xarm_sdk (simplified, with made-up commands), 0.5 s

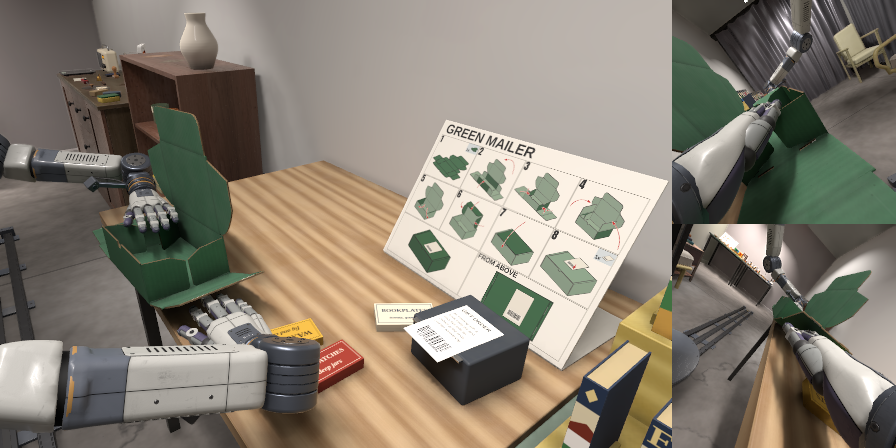R 410 -380 795, 4 47 -88, 7 88 47, 29, tips 56 104 75, 26 141 100, 5 154 101, -18 145 97, -39 121 88. L 442 41 808, -18 -52 -84, 10 84 -54, 28, tips 50 -106 74, 27 -144 97, 4 -153 101, -17 -145 97, -40 -124 82. Base. Camera 209 -900 1293, 56 70 -44, 78 -63 0
right.set_servo_cartesian([410.5, -380.0, 795.3, 152.0, 0.3, 175.5])
right.set_gripper_position(256)
right.move_thumb(55.8, 103.7, 74.8)
right.move_index(26.3, 140.9, 100.3)
right.move_middle(4.8, 154.2, 100.5)
right.move_ring(-17.7, 144.9, 97.3)
right.move_little(-39.5, 120.8, 88.0)
left.set_servo_cartesian([442.2, 41.3, 808.4, -147.3, -5.6, 169.7])
left.set_gripper_position(244)
left.move_thumb(50.0, -105.9, 73.7)
left.move_index(26.7, -143.5, 96.7)
left.move_middle(4.4, -153.3, 101.4)
left.move_ring(-17.2, -145.1, 97.2)
left.move_little(-40.5, -123.8, 81.9)
base.move(0.0, 0.0, 0.0)

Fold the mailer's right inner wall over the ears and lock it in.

right.set_servo_cartesian([410.8, -379.8, 795.4, 151.9, 0.3, 175.5])
right.set_gripper_position(263)
right.move_thumb(55.9, 103.7, 74.3)
right.move_index(26.7, 143.5, 96.9)
right.move_middle(4.7, 155.3, 99.6)
right.move_ring(-17.2, 145.4, 97.5)
right.move_little(-39.9, 122.8, 85.2)
left.set_servo_cartesian([441.1, 27.9, 803.2, -147.9, -5.8, 169.4])
left.set_gripper_position(262)
left.move_thumb(51.4, -104.2, 75.2)
left.move_index(26.9, -143.1, 96.9)
left.move_middle(4.5, -153.4, 101.3)
left.move_ring(-18.1, -144.4, 97.7)
left.move_little(-40.6, -124.1, 81.6)
